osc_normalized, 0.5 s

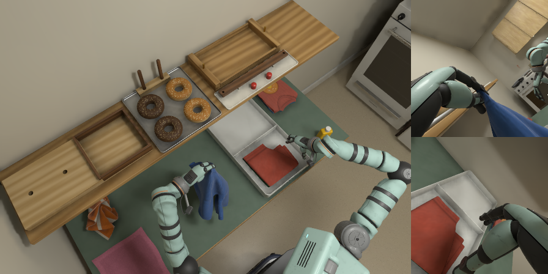R 501 -351 222, 0 0 -100, 100 0 0, 81, tips 13 -10 103, 18 89 104, 3 90 105. L 602 50 436, 6 -77 -63, -5 63 -77, 0, tips 10 -46 102, 19 -49 106, 4 -30 100. Base. Camera 297 306 1473, 36 -27 -89, -62 -79 -1

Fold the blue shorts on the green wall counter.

[0.000, -0.003, -0.001, 0.000, 0.000, 0.000, -1.00, 0.000, 0.000, 0.000, 0.000, 0.000, 0.000, 0.000, 0.000, 0.000, 0.016, -0.109, -0.032, -0.028, -0.020, -0.238, 1.00, 0.000, 0.000, 0.000, 0.000, 0.000, 0.000, 0.000, 0.000, 0.000, 0.000, 0.000, 0.000]
